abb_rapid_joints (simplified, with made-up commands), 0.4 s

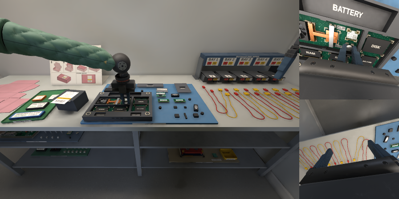R joints 6 110 16 119 -62 98 -147, 524 -511 1104, 0 0 -100, 0 100 0, 110. L joints 125 39 -123 118 -70 70 68, 665 128 897, 0 0 -100, 0 -100 0, 18. Torso joints 478. Head 0 33. Camera 148 -3 1257, 83 0 -56, 0 -100 0
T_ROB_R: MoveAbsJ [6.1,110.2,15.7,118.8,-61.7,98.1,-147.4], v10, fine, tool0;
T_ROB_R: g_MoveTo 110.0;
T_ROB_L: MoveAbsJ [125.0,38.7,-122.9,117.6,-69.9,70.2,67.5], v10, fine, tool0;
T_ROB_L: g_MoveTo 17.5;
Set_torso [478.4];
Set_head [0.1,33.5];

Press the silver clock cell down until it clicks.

T_ROB_L: MoveAbsJ [124.9,38.6,-122.9,117.7,-70.0,70.2,67.6], v10, fine, tool0;
T_ROB_L: g_MoveTo 32.5;
